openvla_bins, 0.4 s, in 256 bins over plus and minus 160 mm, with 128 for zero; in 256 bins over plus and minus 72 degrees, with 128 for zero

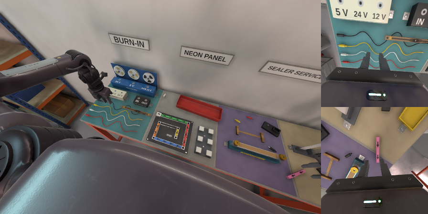R 674 288 479, -1 54 84, 33 79 -51, 32. L -335 -35 678, 0 54 84, 95 27 -17, 26. Base. Camera 1473, 0 -54 -84

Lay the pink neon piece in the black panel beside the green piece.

144 152 151 128 131 132 74 128 128 128 128 128 128 60 128 128 128
